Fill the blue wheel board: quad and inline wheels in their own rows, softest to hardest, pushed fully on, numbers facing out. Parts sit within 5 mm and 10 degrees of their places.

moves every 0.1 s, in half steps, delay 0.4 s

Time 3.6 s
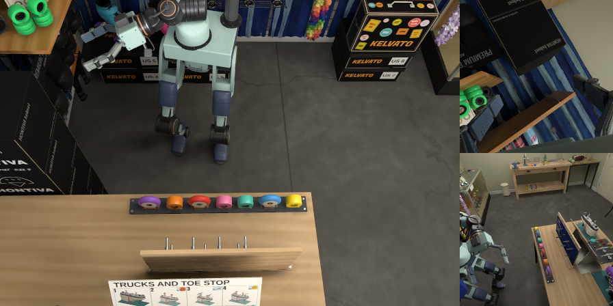C563 R401730451410528467527475407138e469672553

hold
B503502500
B509509500
B518517500
B525524500
B530528500
B531530500
B529528500
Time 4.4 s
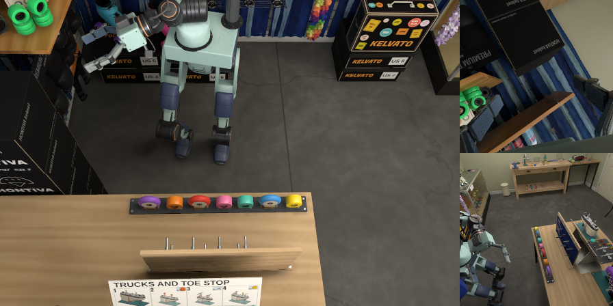C563 R404730447410528466527475407138e472672549

B524523500
B517516500
B508508500
hold
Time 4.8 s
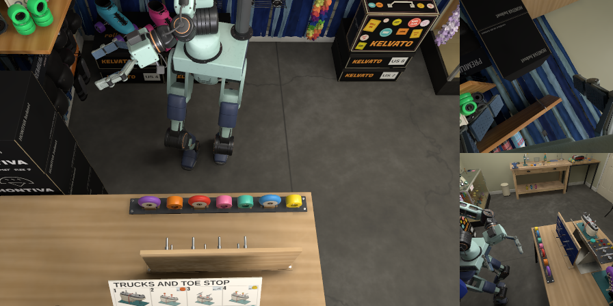C563 R414730432410528467527475407138e482672534

hold
hold
hold
hold
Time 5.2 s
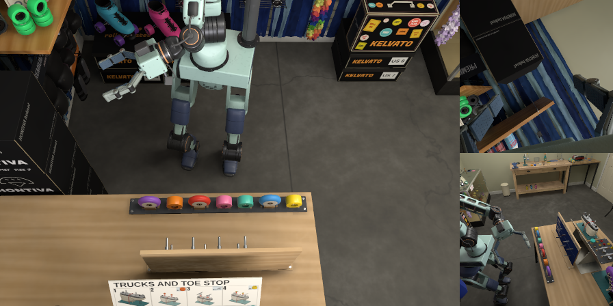C563 R418730426410528467527475407138e486672528

hold
R503508497500500497500
R510524494499500490500
R521544490499498483500
R532564489498498476500
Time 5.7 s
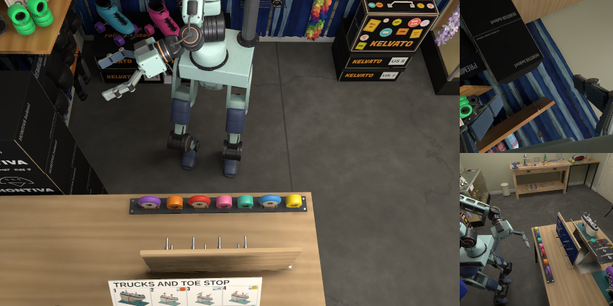C563 R418730427410528467527475407138e486672529

R544584487499500467500
R557598484498502460500
R574608482496502451500
R591616484493504445500
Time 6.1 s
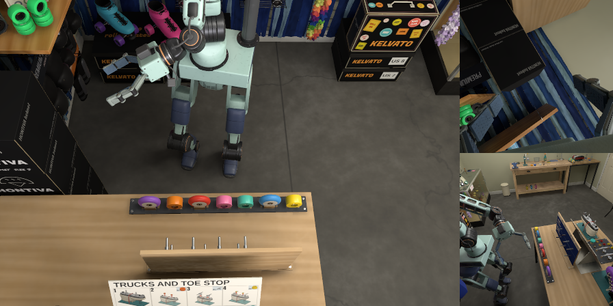C563 R422739425414538466524471408138e486672527

R603616486492508441500
R619618486491514437500
R629608485490518435500
R638598483489522434500
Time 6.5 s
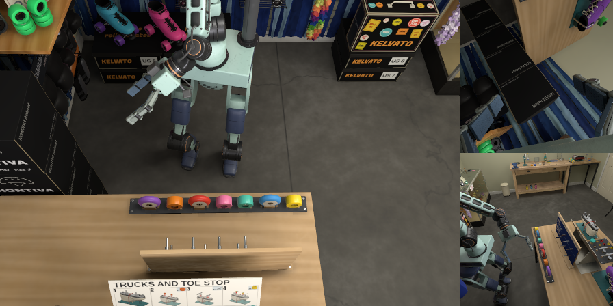C563 R437762421430563465510461409138e487671519

R639586482486528434500
R637572479486534434500
R628558475486536436500
R616544470485540442500
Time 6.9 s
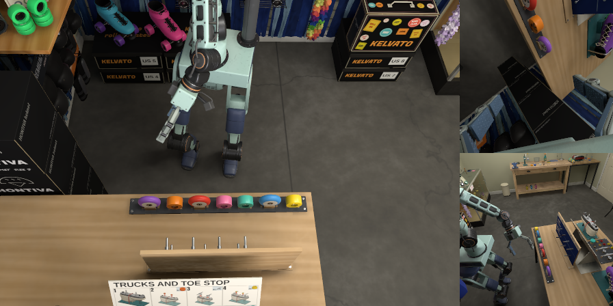C563 R465786418461586467477456413138e489670509

R601536467485544448500
R582528464484544453500
R565522466485546458500
R548516467486544465500
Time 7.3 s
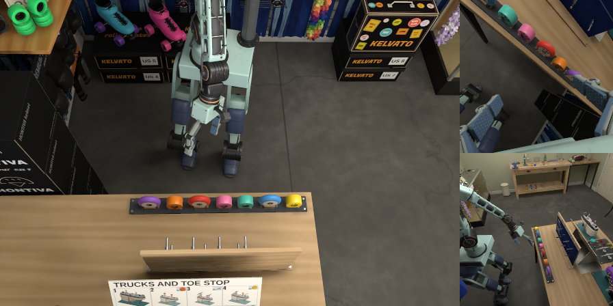C563 R492800412492592463436466431138e493671498

R535514470487542469500
R522512473489540475500
R510508478490534482500e510508478
R504506483491528486500e503506482
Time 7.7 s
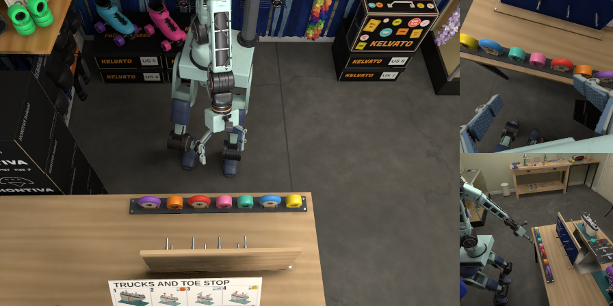C563 R506805404504588453409484462138e497673490

R495508488494524490500e504506483
R499504490495516491500e504504489
R499502496496510495500
hold
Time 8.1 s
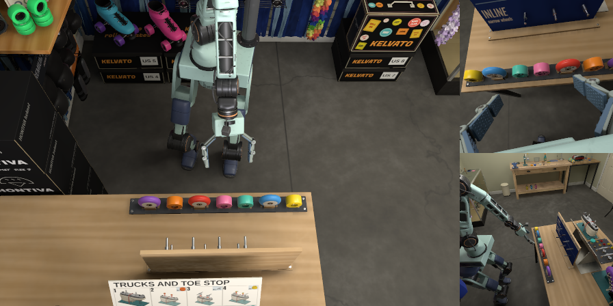C563 R509807399503583445401496488138e501675484

hold
hold
R518504490500500500460
R540510482500500500460
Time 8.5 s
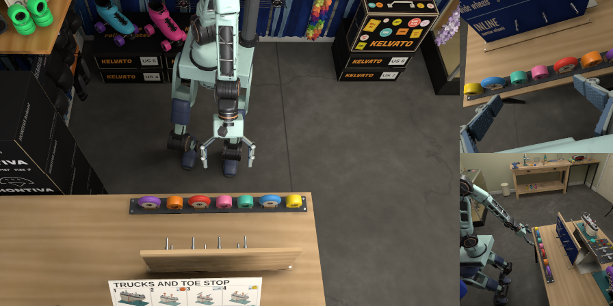C563 R509808398502582443400500497138e502675483

R565518471502500499460
R584520463502500499460
R594522460501500502463
R601524459501500502500
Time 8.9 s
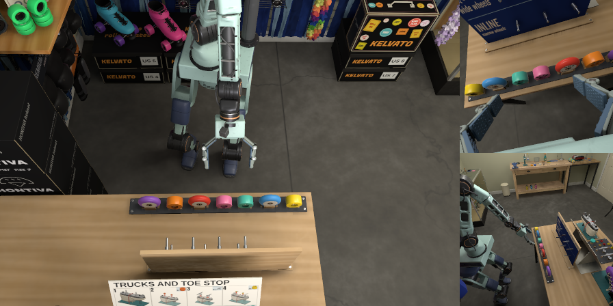C563 R513809396502582443400500497133e505676481

R599526459
R591528462
R569526473
R545522483
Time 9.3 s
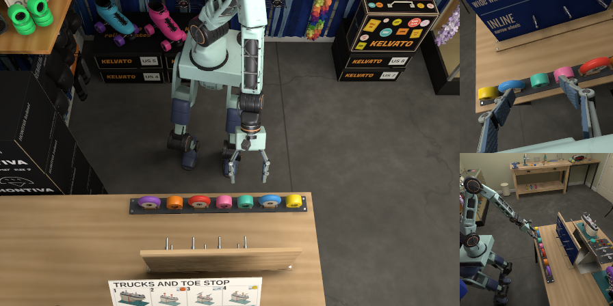C563 R532814387501583444400500497085e525684476

R521512490
hold
hold
R498500501502500499500
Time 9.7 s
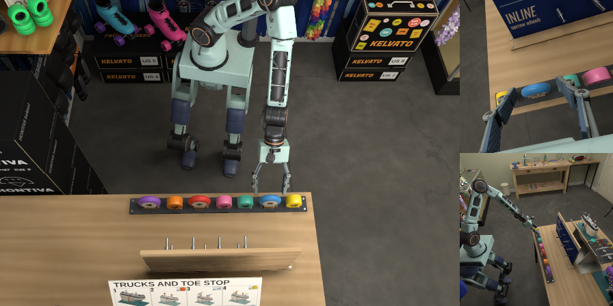C563 R547819381501583444400499497085e539692476

hold
hold
R497514497
R498532494
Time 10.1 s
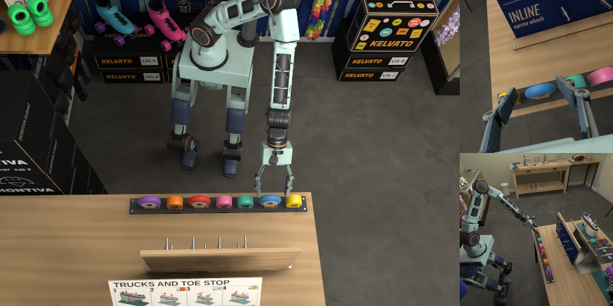C563 R549820381501583444400500497085e542694475

R498554494
R499564496
R500554497
R502538499
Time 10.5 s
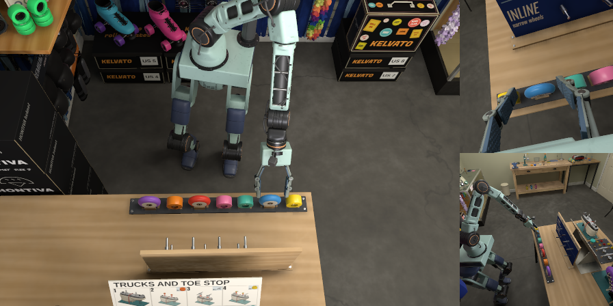C563 R548824380501583444400500498085e540696472

R501518502
hold
hold
R500500500500500500481
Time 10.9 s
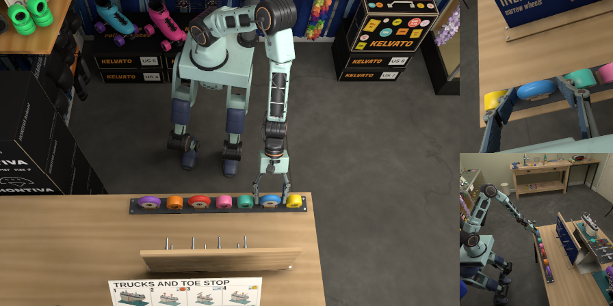C563 R548835379501583444400500497085e538701462

hold
hold
hold
hold
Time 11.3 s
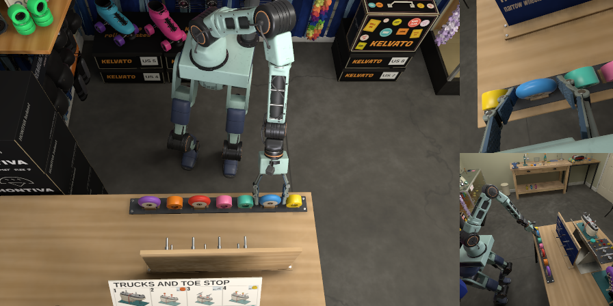C563 R548836379501583444400500497084e538701461

hold
R500498500
R500480500
R496460498
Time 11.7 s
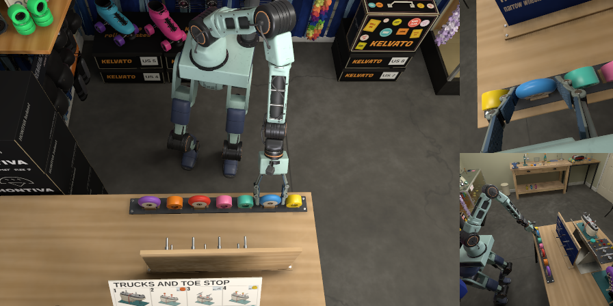C563 R548836379501583444400500498078e538701461

R481448487
R461446473
R433456457503500500500
R410472453
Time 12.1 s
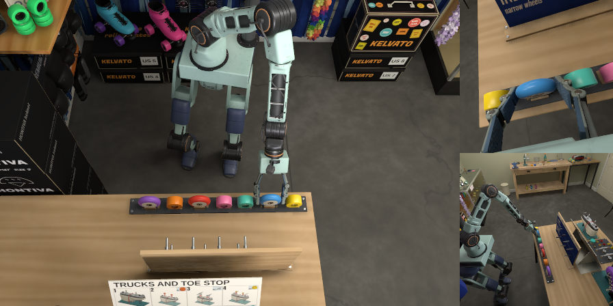C563 R548832379502583444400500497078e538699464

R400484453506500500500
R394490456506500500500
R396496460506500500500
R394498461507500499500
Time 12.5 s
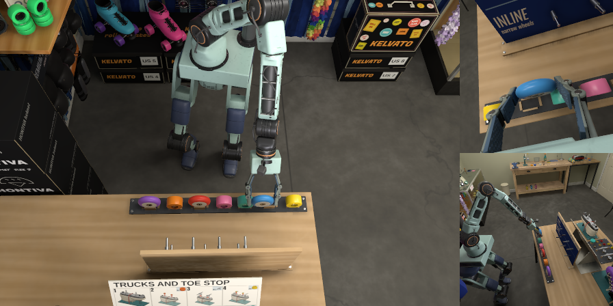C563 R534823371501584446400500497078e528694462

R394500464508500501500
R394504467508500501500
R392506465508500501500
R392506465507500499500
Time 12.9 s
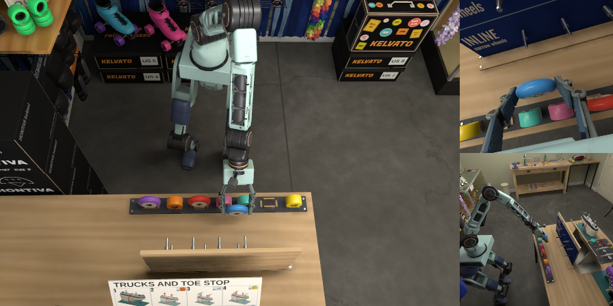C563 R511821362502587450400500497078e510693453

R394508464506500500500e450526469
R395510463504500502500e457532468
R403510456504500502500e456540466
R415510452
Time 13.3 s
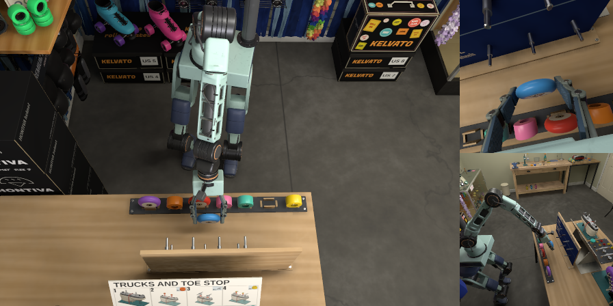C563 R488823355502590456400501497078e495697447

R446510454
R475508461
R495504478
hold
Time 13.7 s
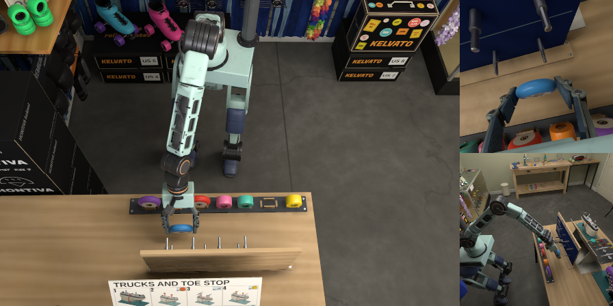C563 R467825346502591459400500497078e486705439

hold
hold
hold
R502498496
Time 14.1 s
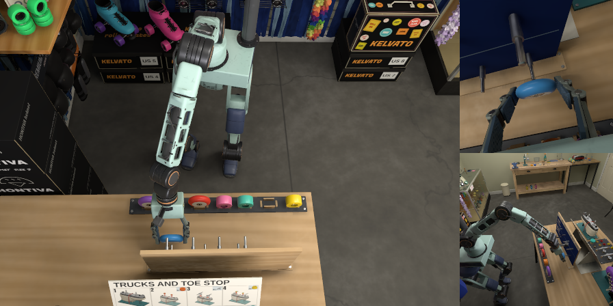C563 R463826341501591459400500497078e484709436

R502496490
R502498487
R501500489
R499500490
R499502490500500500500
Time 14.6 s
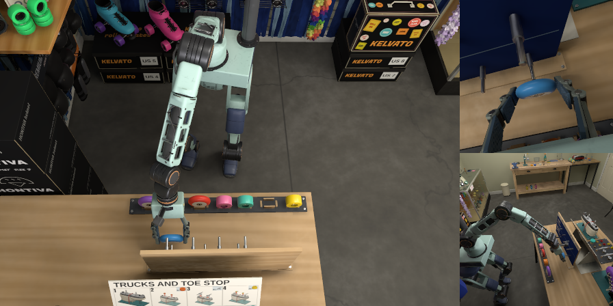C563 R464826340501591459400500497078e485710436

R501500486
R501500486
R502500490
R501500489
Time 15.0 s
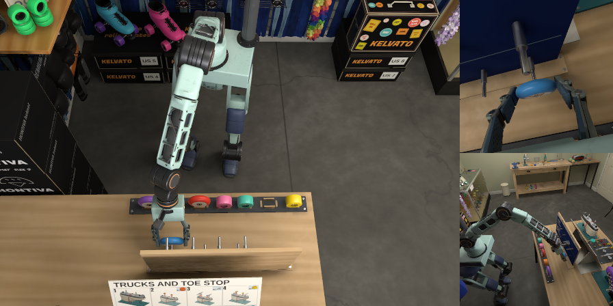C563 R464826338501591459400500497078e485712435

R501502489500500500500
R501502489
R501502492
R501502492
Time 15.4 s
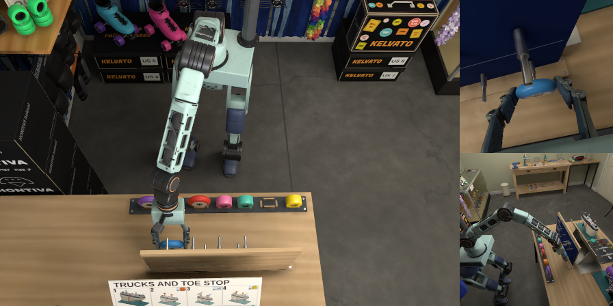C563 R464827336501591459400500497078e485713434

R502502490
R501502489
R501502489
R502500490
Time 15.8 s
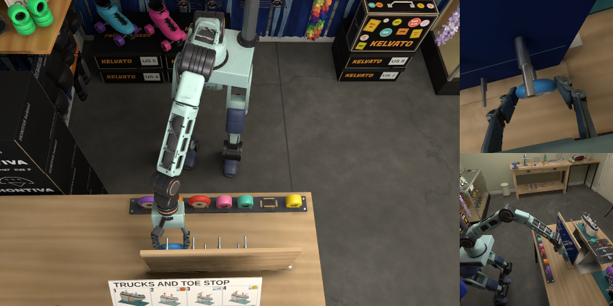C563 R464827333501591459400500497078e486716432

R500500494
hold
hold
R500500500500500500500
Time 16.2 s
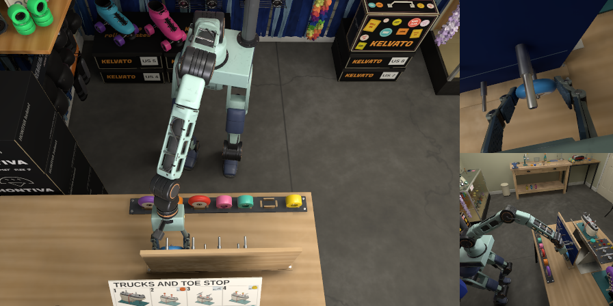C563 R464828331501591460400500497078e486718431

hold
hold
hold
R500500500500500500510
R500500500500500500507
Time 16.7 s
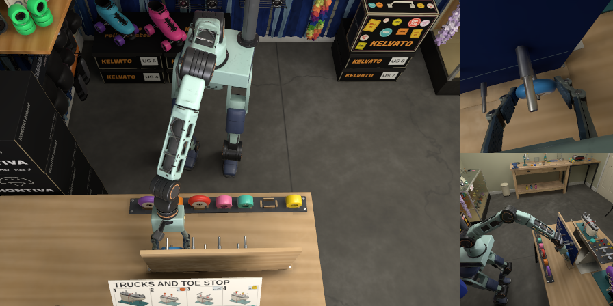C563 R464828331501591460400500497078e486718431

hold
R500502500
R500498503
R499490517
R495478538
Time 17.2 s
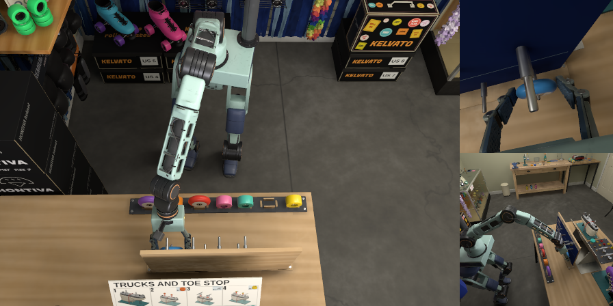C563 R464828331501591460400500497085e486718431

R485468563497500500500
R473464583494500500500
R462468592492500499500
R455476593489500499500
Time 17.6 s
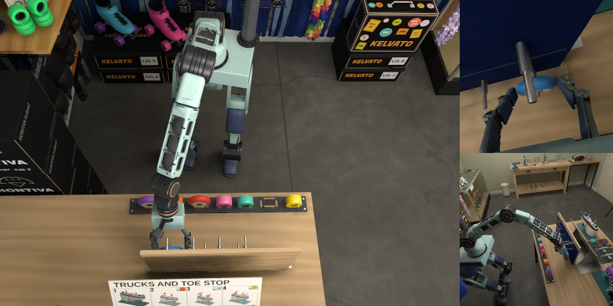C563 R464825335501591459400500497085e486714433

R450484584489500499500
R448490578489500499500
R448500575490500498500
R448506575490500498500
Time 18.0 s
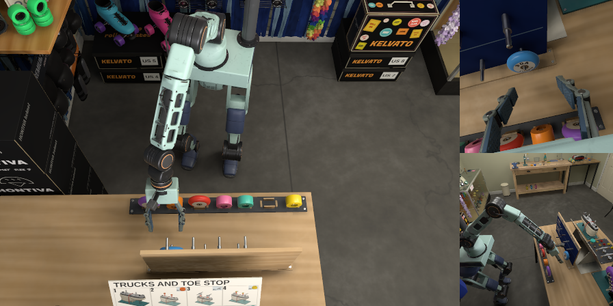C563 R456819354501588453400499497085e475697448

R454510563493500498500
R466512547
R481512527
R493508511
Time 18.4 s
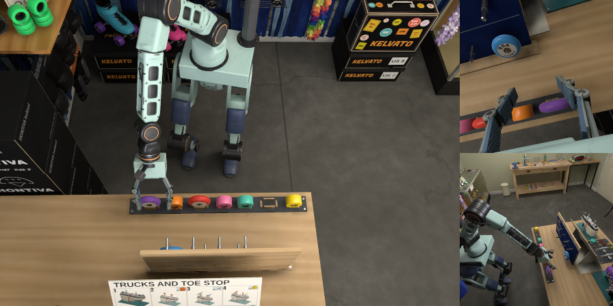C563 R446818371501584445400499498085e454692465

R498504504500500500500
hold
hold
R499502498
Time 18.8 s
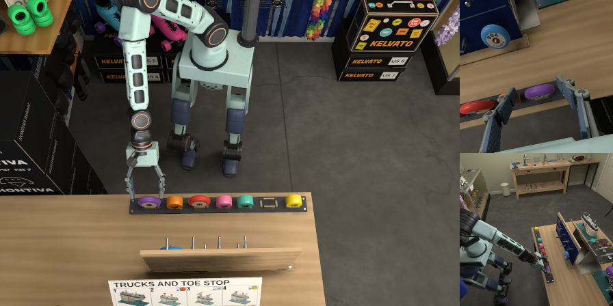C563 R441820378501583444400500497085e445694472

R499516496
R500534494
R502554493
R500564494
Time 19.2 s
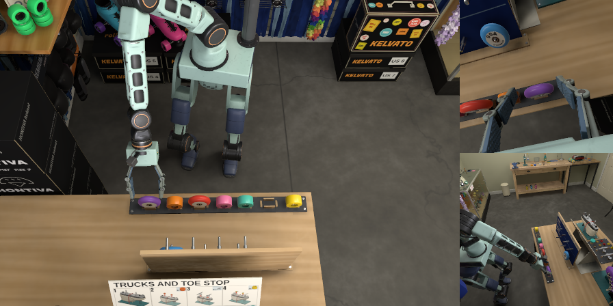C563 R441820378501583444400500497085e444694472

R500556497e450554490
R500540500e462540498
R498520501
R500506500
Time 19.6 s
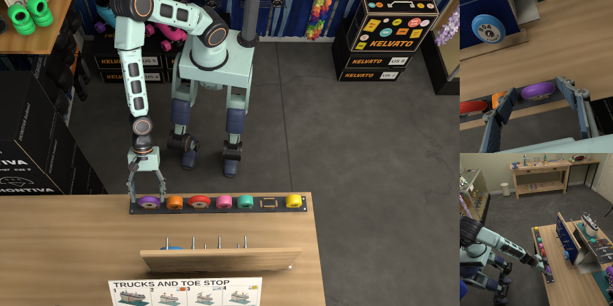C563 R441831377502583444400500497085e437702468

hold
R501500502500498500481
hold
R500500500
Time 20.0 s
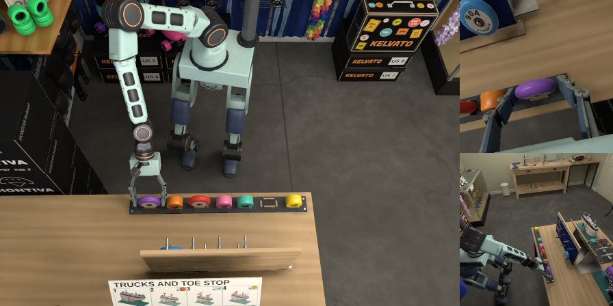C563 R441836376501583444400500497085e432708467

hold
hold
hold
R500498500
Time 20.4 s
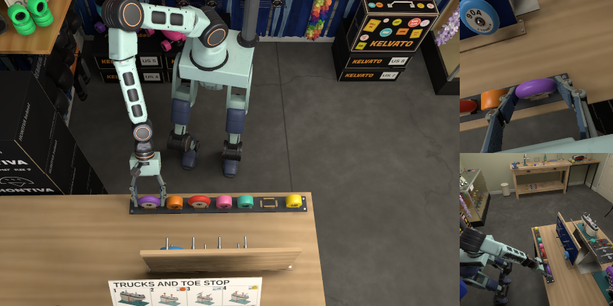C563 R441836377502583444400500496078e432708468

R500484500
R503466497
R511448488
R523442475
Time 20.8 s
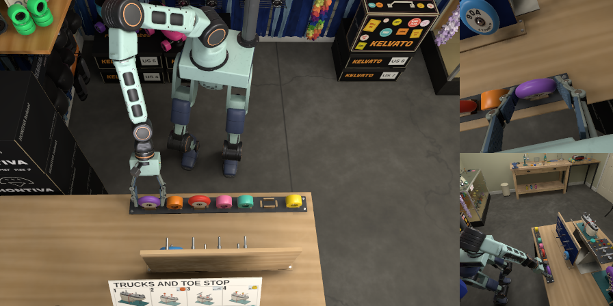C563 R441836377502583444400500496078e432708468

R550450457504500499500
R573468447507500499500
R586482443508502501500
R587492451510502502500e628492441
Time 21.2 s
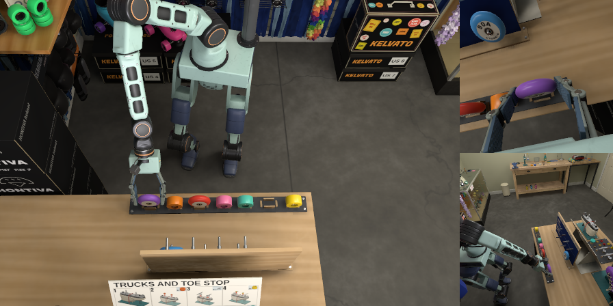C563 R443826374502583444400500496078e441699467

R593496453510500502500
R594504457511500504500
R596508458511500501500
R598510454510500499500
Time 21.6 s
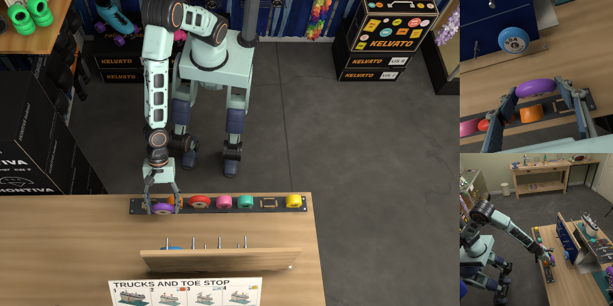C563 R458822364502586449400501497078e462694457

R584514450507500502500
R573514447504500502500
R547512453
R519508463
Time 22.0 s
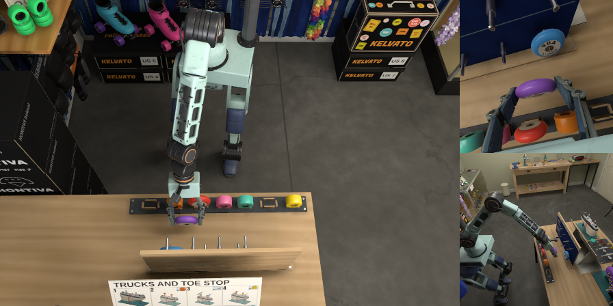C563 R480823353502590457400501497078e494699444

R505504478
hold
hold
hold
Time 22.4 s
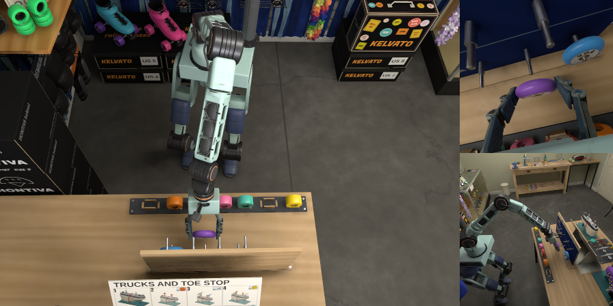C563 R491826342501591459400500497078e504707439

hold
hold
hold
R502500496
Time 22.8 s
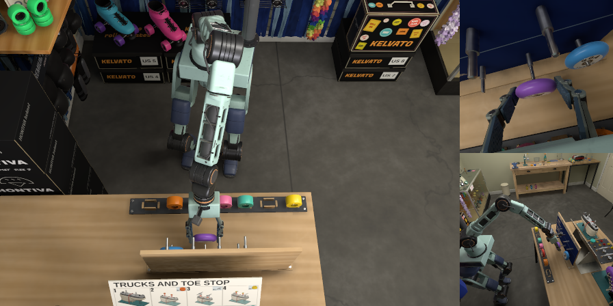C563 R491826341501591459400500497078e504708438

R502500490
R502500490
R499502490
R501502489
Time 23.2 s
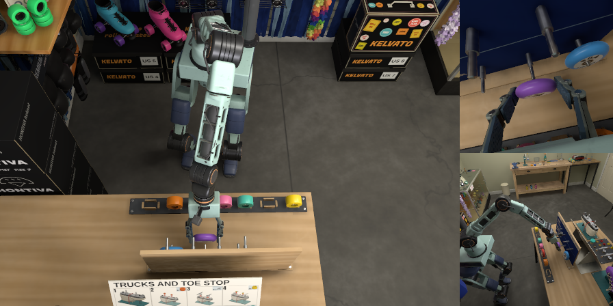C563 R491826341501591459400500497078e504708438

R499502490
R499500490
R501500489
R501502489
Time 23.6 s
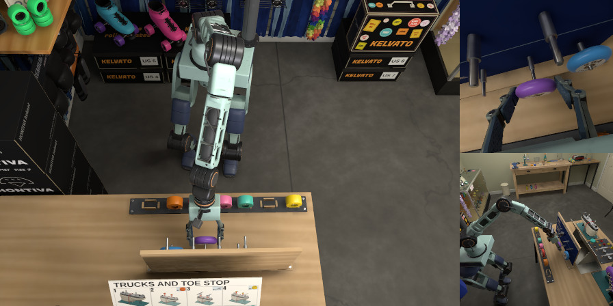C563 R491827339501591459400500497078e504710437

R502502490
R501502492
R501502492
R501502489
